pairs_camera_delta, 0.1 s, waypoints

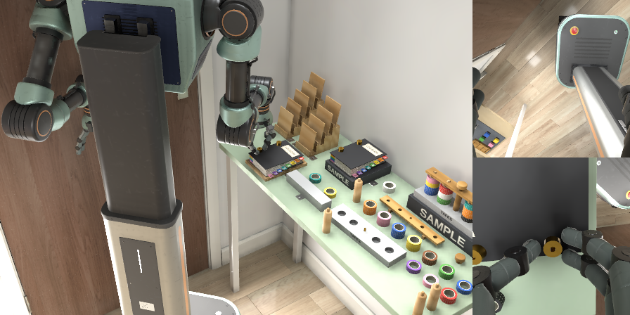R 81 -35 2007, 2 81 58, -90 27 -35, 19, tips 0 -19 146, 12 18 147, -12 18 147. L -429 -17 1866, 1 81 58, 96 15 -22, 126, tips 0 75 145, 12 -74 147, -12 -74 147. Base. Camera 1206, -2 -81 -58

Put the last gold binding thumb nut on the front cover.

R: position x=-2 y=-1 z=+1 rotation rx=-0.5 ry=-21.3 rz=-15.0 grip=-1 thumb thumb_x=+0 thumb_y=+1 thumb_z=-1 index index_x=+0 index_y=+0 index_z=+0 middle middle_x=+0 middle_y=+0 middle_z=+0 | L: position x=+0 y=+0 z=+0 | base forward=+0 left=+0 turn_left=-0.1
